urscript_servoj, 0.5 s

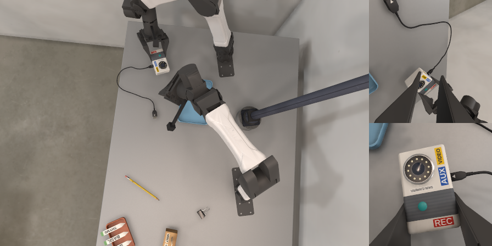R joints -22 21 104 67 61 49, 357 -300 911, 0 53 -85, 96 23 14, 60. L joints 65 17 88 34 106 -67, 344 -101 1017, 51 -45 -73, 61 -41 68, 26. Camera 306 118 1845, -3 -13 -99, -99 11 2
servoj([-0.3857, 0.3744, 1.8221, 1.1766, 1.0619, 0.8527]) # right
rq_move(52) # right
servoj([1.1274, 0.2979, 1.5380, 0.5979, 1.8439, -1.1660]) # left
rq_move(166) # left

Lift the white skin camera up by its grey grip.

servoj([-0.3563, 0.1916, 1.8296, 1.1302, 1.0569, 0.7119]) # right
rq_move(87) # right
servoj([1.1541, 0.3491, 1.4848, 0.5680, 1.8440, -1.2710]) # left
